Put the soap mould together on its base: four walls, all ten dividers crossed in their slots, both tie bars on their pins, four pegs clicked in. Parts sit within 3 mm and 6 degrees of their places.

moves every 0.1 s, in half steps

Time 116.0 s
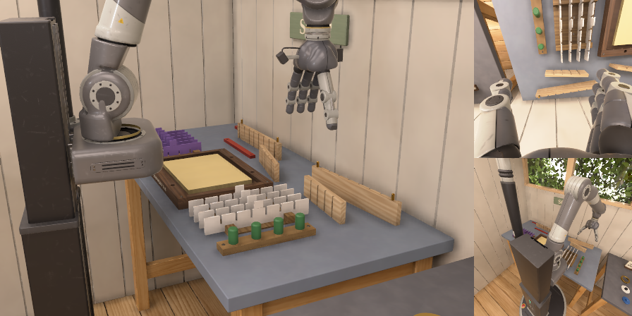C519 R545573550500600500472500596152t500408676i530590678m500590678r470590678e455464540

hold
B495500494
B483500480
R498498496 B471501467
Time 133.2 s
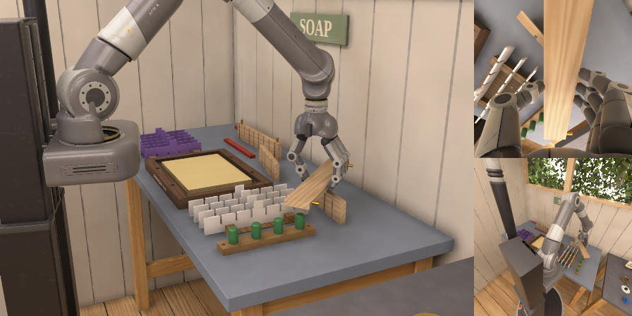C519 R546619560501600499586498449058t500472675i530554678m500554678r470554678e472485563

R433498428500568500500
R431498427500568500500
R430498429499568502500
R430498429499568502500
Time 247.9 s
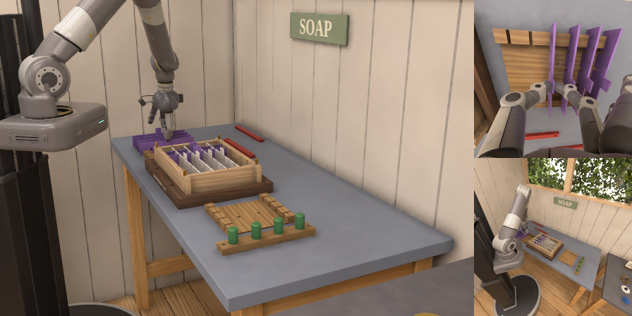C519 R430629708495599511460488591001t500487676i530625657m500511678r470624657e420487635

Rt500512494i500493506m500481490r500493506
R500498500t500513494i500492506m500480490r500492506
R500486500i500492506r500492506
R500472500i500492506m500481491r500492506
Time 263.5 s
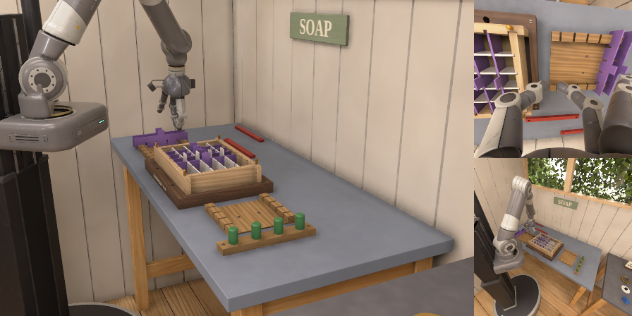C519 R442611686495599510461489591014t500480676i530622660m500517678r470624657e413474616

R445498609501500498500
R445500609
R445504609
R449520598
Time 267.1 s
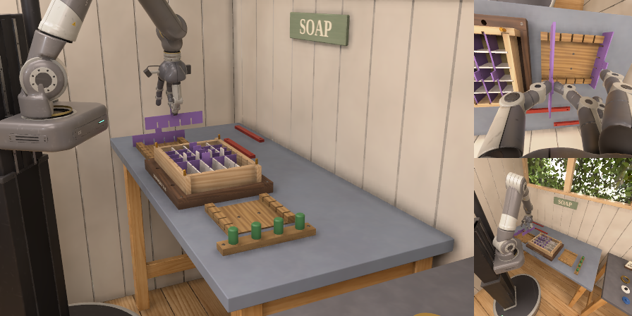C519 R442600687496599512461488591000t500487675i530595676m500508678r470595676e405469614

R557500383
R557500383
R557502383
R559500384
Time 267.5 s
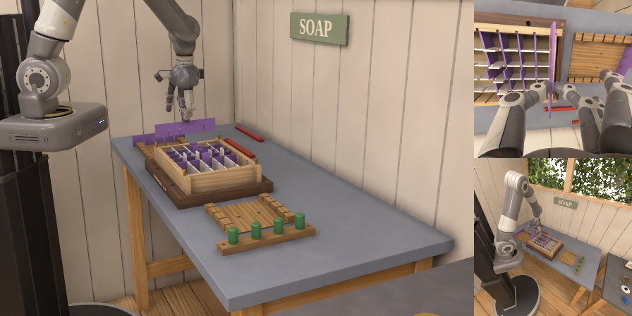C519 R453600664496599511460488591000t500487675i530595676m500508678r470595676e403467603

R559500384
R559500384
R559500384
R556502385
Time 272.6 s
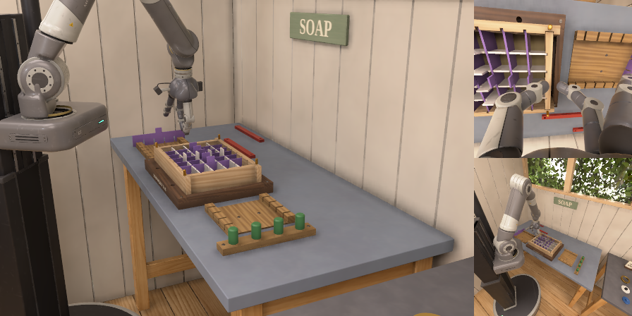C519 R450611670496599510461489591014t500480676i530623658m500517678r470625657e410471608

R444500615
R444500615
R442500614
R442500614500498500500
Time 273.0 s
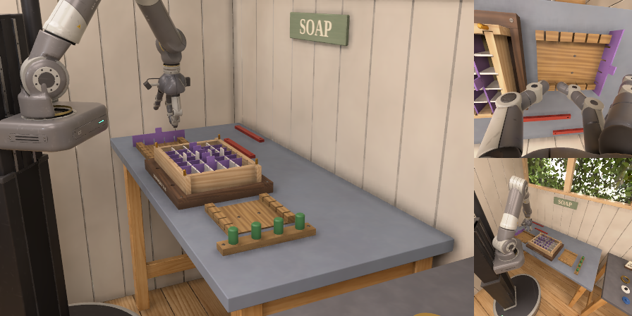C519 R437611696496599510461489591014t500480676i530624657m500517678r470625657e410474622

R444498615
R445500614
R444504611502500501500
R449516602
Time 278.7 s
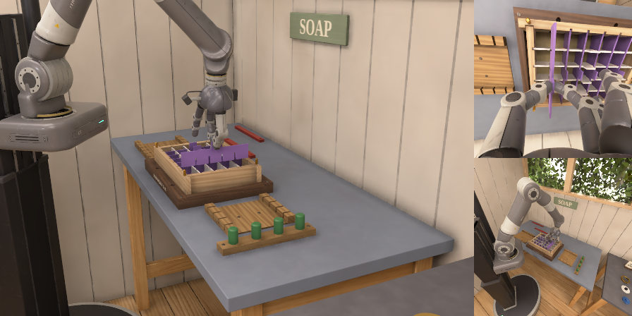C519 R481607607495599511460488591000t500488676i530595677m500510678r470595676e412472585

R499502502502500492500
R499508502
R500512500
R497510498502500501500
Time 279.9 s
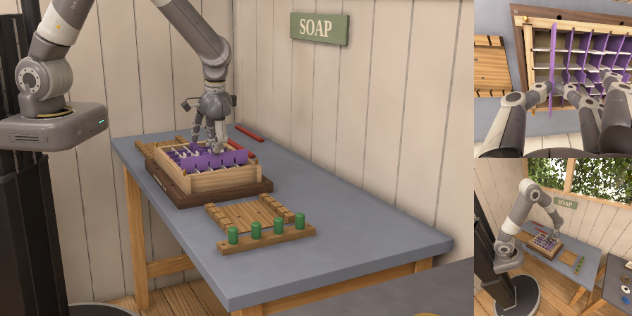C519 R480612608496599511460488591000t500488676i530595677m500510678r470595676e414473584

R503524502e522514506
R504536500e526516506
R502540501e528518500
R498534499e521516496
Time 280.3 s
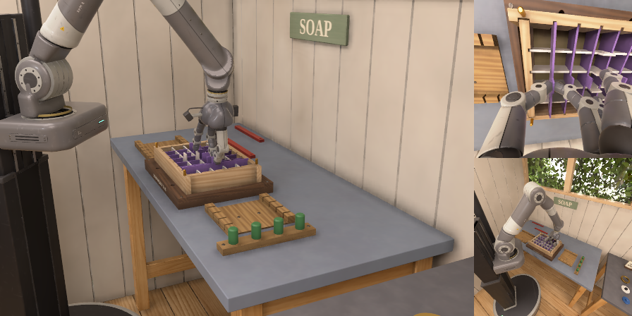C519 R481620608494599512460487591000t500488676i530595677m500510678r470595676e420477585

R498522499
R500510500
hold
hold
R500500500t500507498m500489496
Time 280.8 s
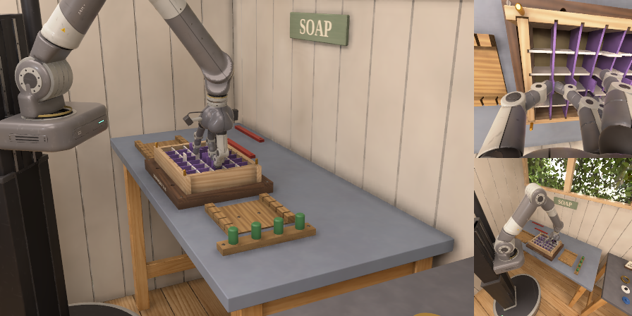C519 R481622608495599512460487591000t500488676i530595677m500510678r470595676e422478584

R500498500t500499500m500499500
Rt500498500m500501500
R500496500t500497500m500503500
R500488500t500497499m500503499
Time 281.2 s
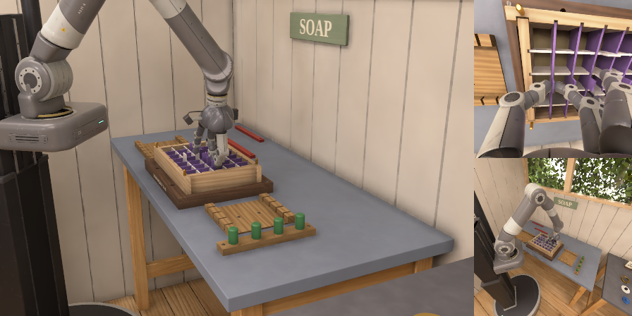C519 R481621608495599512460487591004t500485676i530595677m500512678r470595676e421478584

R500478500t500495499i500508496m500506499r500508496
R500464500t500495500i500517491m500505500r500519490
R500454500i500521487r500520488
R500460500i500519487r500516489
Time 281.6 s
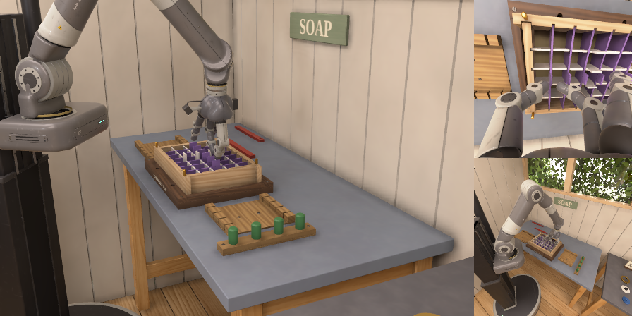C519 R481612608495599512460487591013t500481676i530613667m500517678r470614666e416474585

R500474500i500513489r500510491
R500488500i500509493r500512490
hold
Ri500505496r500507494
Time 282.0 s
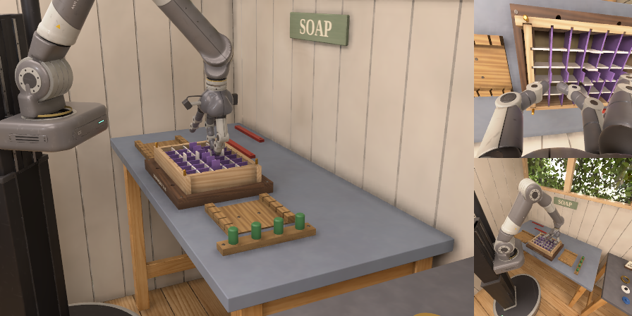C519 R480610608495599512460487591013t500480676i530621660m500517678r470623658e414473585

hold
B500500501
B500500506
B500500516
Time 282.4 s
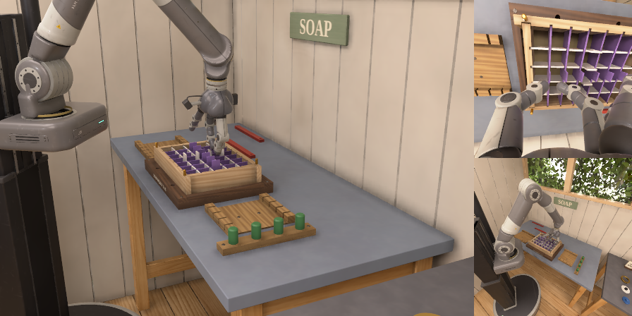C519 R480610609495599512459487590013t500480676i530625657m500517678r470624657e414473585

R500500500 B500500527
R501500503 B500500538
B500500548
B500500556
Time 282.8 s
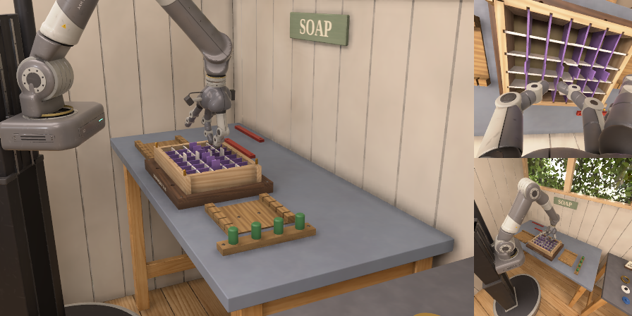C519 R478610626493599511448487584013t500480676i530625657m500517678r470624657e416473593

B500500563
B500500569
R499500502 B500500573
B500500576
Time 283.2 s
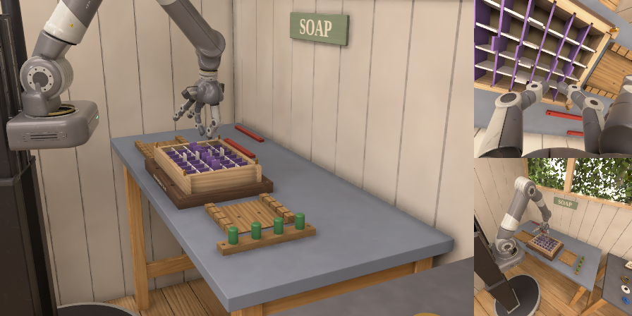C519 R471610650491599509433487573013t500480676i530625657m500517678r470624657e416473607

B500500577
B500500576
B500500573
B500500569
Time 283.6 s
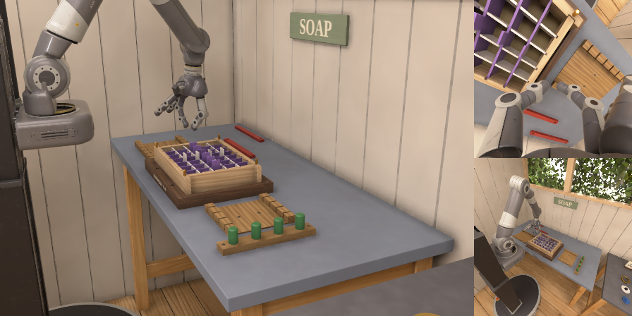C519 R453610679489599507416487553013t500480676i530625657m500517678r470624657e412473622

B500500563
B500500556
B500500548
R501498498 B500500538
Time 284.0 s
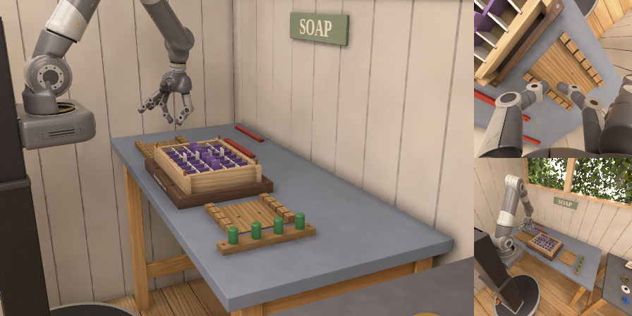C519 R439610695488599505409487539013t500480676i530625657m500517678r470624657e407473632

B500500527
R501500498 B500500517
R502500497 B502500507
B511500501
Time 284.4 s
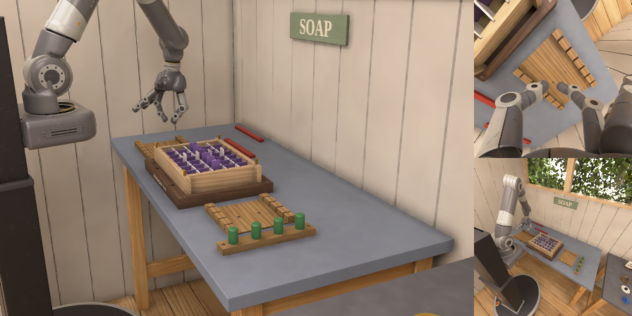C519 R435610699488599504407488535013t500480676i530625657m500517678r470624657e405473636

B525500499
R505504503 B539500499
B547500499
B547500499
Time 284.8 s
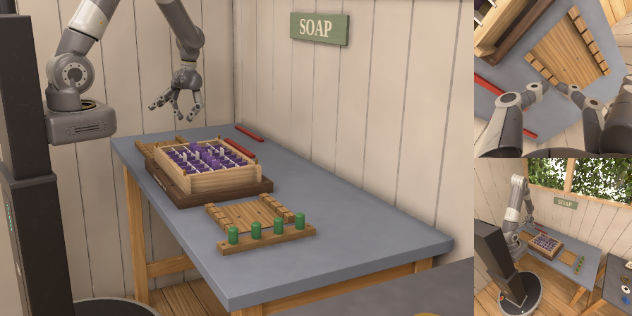C519 R451610709488599504407487535013t500480676i530625657m500517678r470624657e418473644

B540500500
B527500500
hold
hold
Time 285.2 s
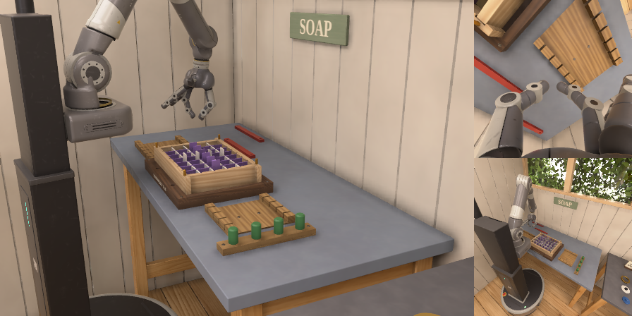C519 R459610714488599504407487535013t500480676i530625657m500517678r470624657e429473651

hold
hold
hold
Rt500495502m500505502
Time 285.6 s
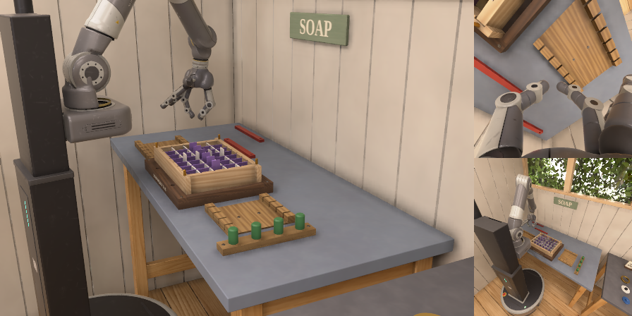C519 R458610714488599504407487535013t500480676i530625657m500517678r470624657e428473650

Rt500480506m500524506
Rt500454507m500549506
Rt500437500m500557500
Rt500445495m500551494
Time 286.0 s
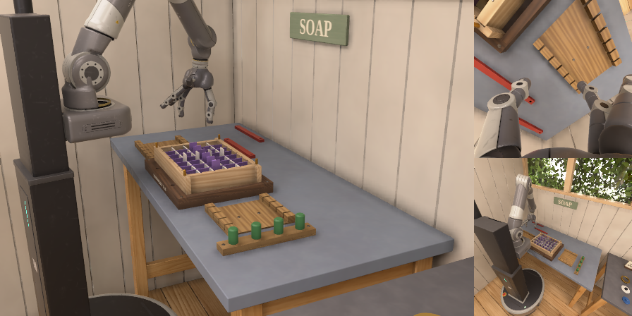C519 R458610714488599504407487535113t500433683i530625657m500569684r470624657e428473650

Rm500530493
hold
Rt500492497
Rt500496498m500501499
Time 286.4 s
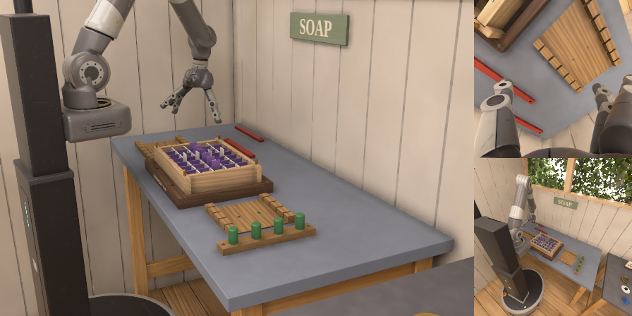C519 R458610714488599504407487535152t500409677i530625657m500590678r470624657e428473650

R504500505500498500500t500507499m500491500
R512500514500494500500t500511499m500488500
R526500531498486499500t500510499m500489500
R542500550499478497500t500509499m500490499
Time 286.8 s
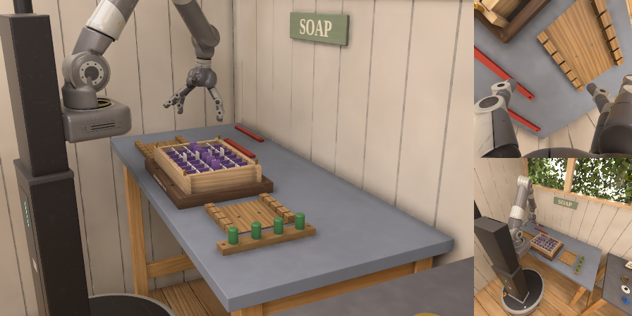C519 R462610719488599503405488528135t500419676i530625657m500577679r470624657e431475653

R558500571499470497500t500508500m500490500
R570500586500462496500t500507500m500496500
R576502591500458496500t500507500m500496500
R577502594500458496500t500497500i500499501m500495500
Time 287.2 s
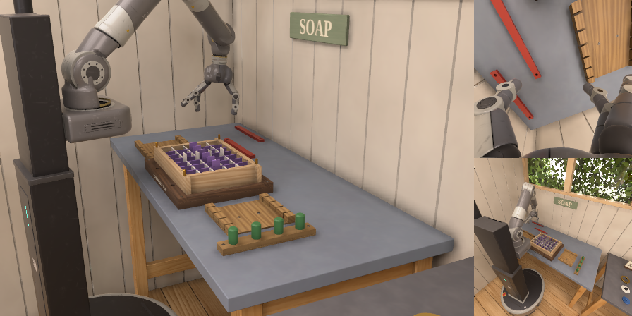C519 R476610735490599500401490502121t500427676i530625657m500571678r470624657e441488663

R577514594501460494500t500502501i500496503m500487501r500497502
R574532590501460494500t500502499i500499500m500499500r500500499
R568556582503464495500t500502500i500501499m500499500r500501499
R558580571503470495500t500503499m500506499
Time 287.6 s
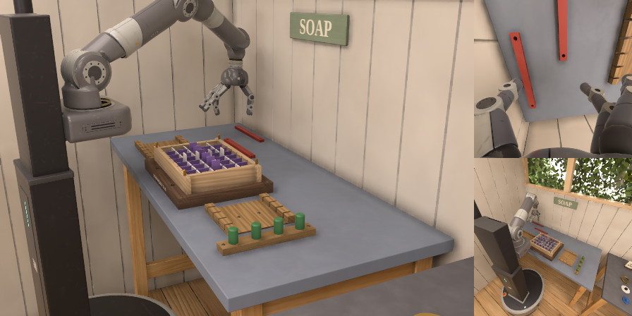C519 R494619756493600497405492470114t500428676i530624657m500565679r470624657e451510678

R544594551503478495500
R527596532503486495500
R515578518502492497500
R506550506
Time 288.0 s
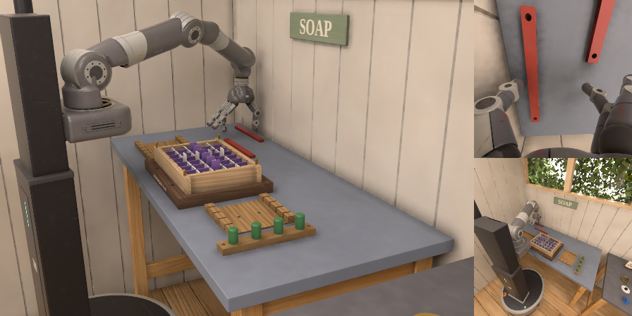C519 R499638763494600496409493460115t500430676i530625657m500568678r470624657e454531687

R502526501504500498500
hold
hold
R500500500
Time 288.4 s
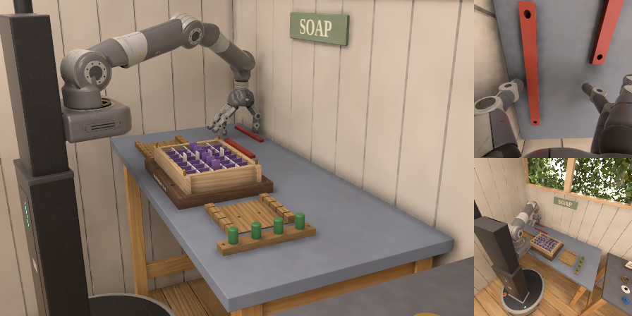C519 R499640763495600498408495460115t500430676i530625657m500568678r470624657e454532687

hold
R498500499t500509500m500491500
R497500498t500513500m500487500
R494500499m500487500
R492498498m500487500
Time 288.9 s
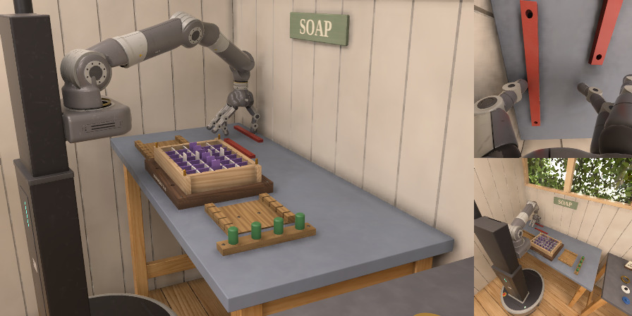C519 R499640763495600498408495460094t500440676i530625657m500557678r470624657e454532687

R492498498t500504500m500488497
R491500495t500504500m500488493
R490500494t500507500m500491491
R489500496t500496500m500494493
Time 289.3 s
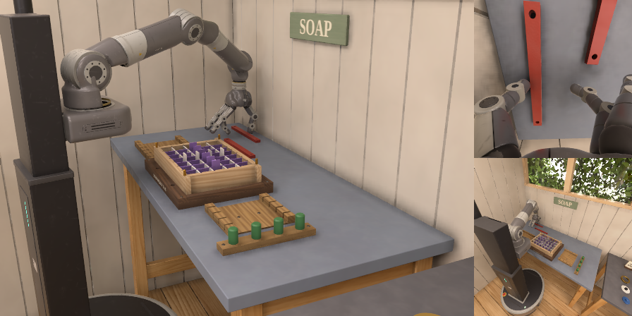C519 R497640762495600498408495460075t500444676i530625657m500542671r470624657e454529686

R490498497t500501500m500497499
R492500498t500506500i500496503m500492498r500496503
R495500497t500513499i500493506m500486496r500493506
R495500497t500515499i500493506m500484494r500493506
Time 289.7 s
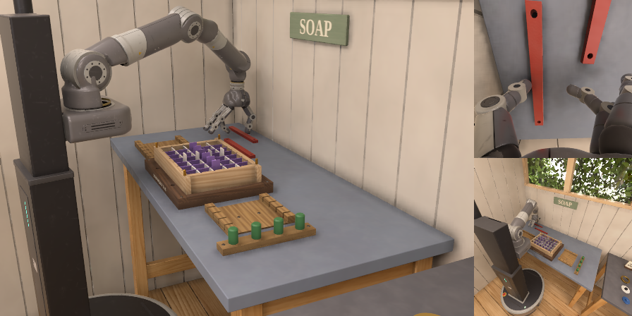C519 R495640761495600498408495460066t500446676i530622659m500536668r470622659e454527686

Rt500513498i500492506m500488493r500492506
Rt500511499i500492506m500494496r500492506
Rt500501492i500508494m500515503r500508493
Rt500500489
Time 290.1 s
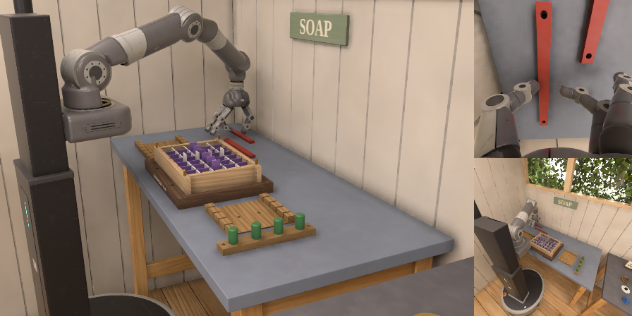C519 R495640761495600498408495460040t500462673i530616665m500525663r470615665e454527685

hold
Rt500498495
R500498507t500503494m500493494
R500496523t500506497m500499500
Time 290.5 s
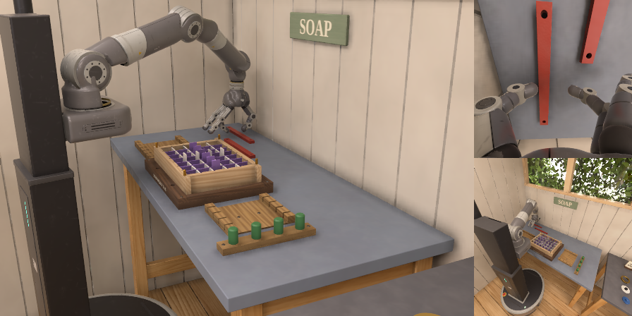C519 R495640761495600498408495460054t500461664i530623659m500538666r470624657e453527686

R500498535499500497500t500503499i500501499m500496499r500498502
R503498539t500499499i500502498m500500497r500501500
R503502527t500506497m500492495
R502508513t500500501i500501499m500498499r500498501
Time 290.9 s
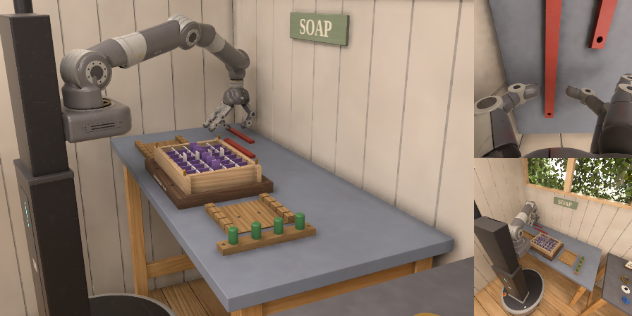C519 R495639769496600498408496460046t500464660i530622659m500533662r470625657e451534691

R501518503t500499499i500503498m500500499r500499500
R500528500t500500499m500497499
R500530500
R500522500t500502499
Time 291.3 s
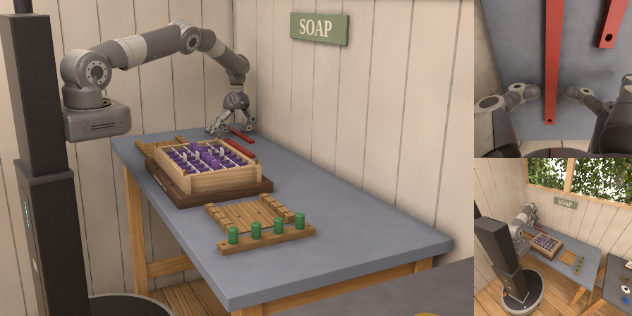C519 R495645769496600498408496460039t500466658i530624657m500529660r470619662e451538692

R500512500t500503499
Rt500506498i500496504m500494497r500503497
Rt500509497i500493506m500489495r500499501
Rt500509497i500493506m500488495r500495504
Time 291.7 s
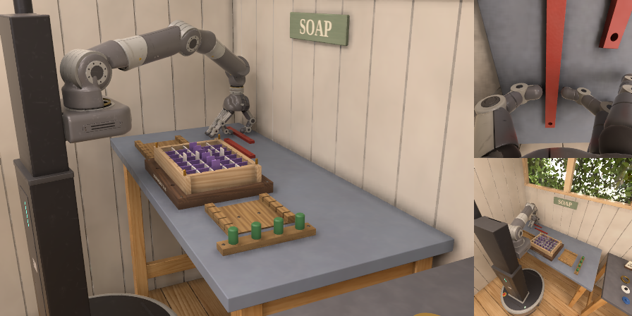C519 R495646769497600498408496460032t500469657i530623658m500524658r470618663e451539692

Rt500500502i500503497m500505503r500504497
Rt500501502m500500504r500508493
Rt500498502i500505496m500501503r500507493
Rt500503499i500496503m500491497r500501499
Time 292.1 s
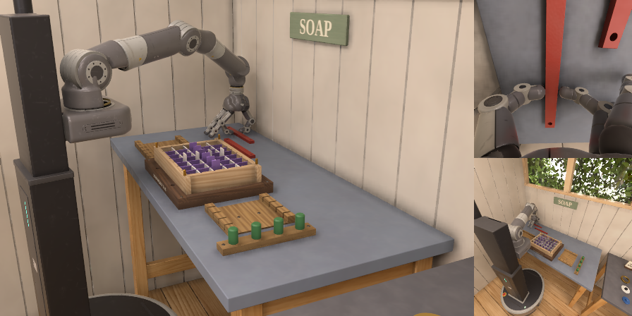C519 R495646769497600498408496460023t500474657i530624657m500520659r470622659e451539692

Rt500508497i500493506m500485493r500493506
Rt500509497i500493506m500485493
Rt500509497i500492506m500488495r500492506
R500494500i500492506r500492506
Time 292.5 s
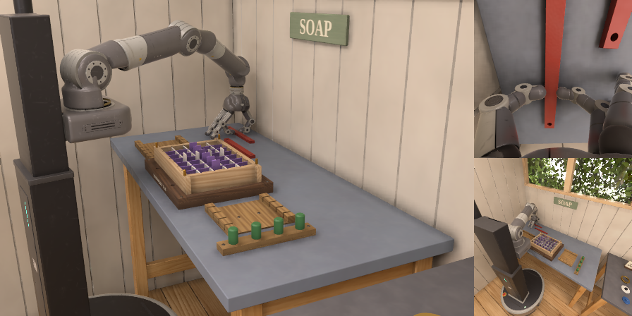C519 R495646769497600498408496460016t500476656i530618663m500516658r470617664e451539692

R500482500t500509497i500492506m500487495r500492505
R500458496i500492505r500492505
R495428488500504500500t500509496i500492505m500486494r500493505
R489408471500514500500i500495503r500492505
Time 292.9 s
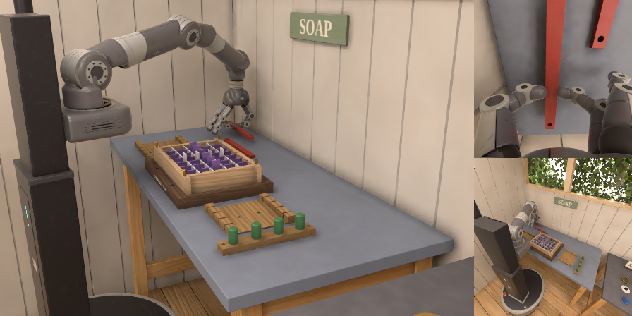C519 R495640769497600498408496461016t500477657i530607670m500516659r470607670e451531690

R484400449500524500500i500495503m500486493r500495503e504390442
R476410426499534502500i500496502r500500499e500384428
R469432407497542501500r500500499e488388426
R463458397497546501500i500497501r500498501e480398428
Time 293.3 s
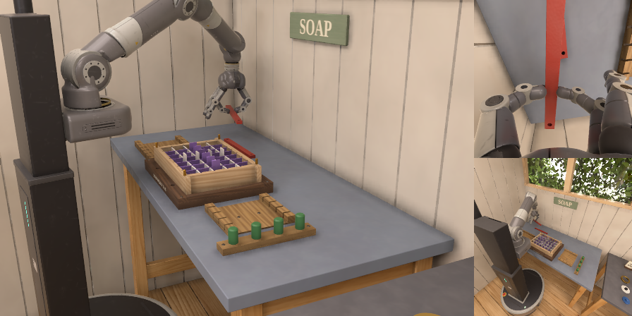C519 R490619753497600499401497485016t500477657i530601674m500516659r470603673e450506675

R461480389496550502500i500497501r500494503e473412431
R461492382498554503500e469422435
R459498381498554503500i500496502
R460500383496552502500r500497501
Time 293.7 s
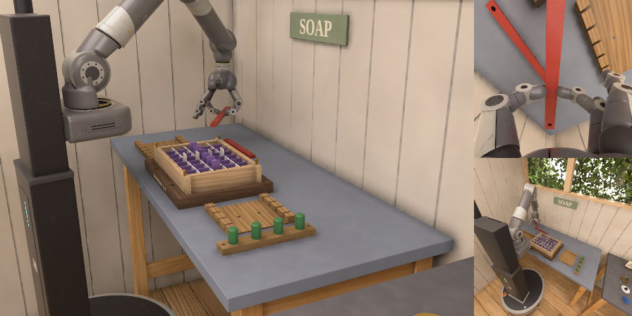C519 R482616731497600500402497520016t500477657i530598675m500516659r470598675e443487660

R460502383496552502500
R461504382496554502500
R460504383499554502500
R460506383499552502500
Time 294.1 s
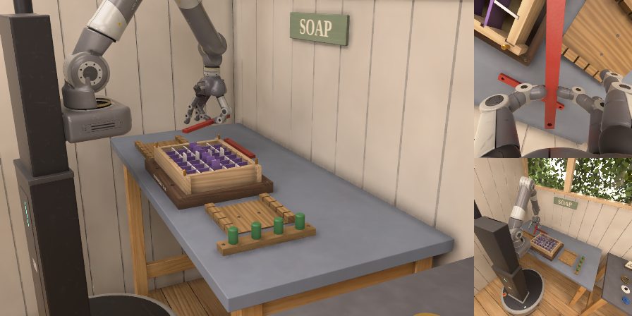C519 R472617702496600501422496562016t500477657i530595676m500516659r470595676e433475648

R460506383498552503500
R463506390498550503500
R469506407496542502500
R475504427496532502500
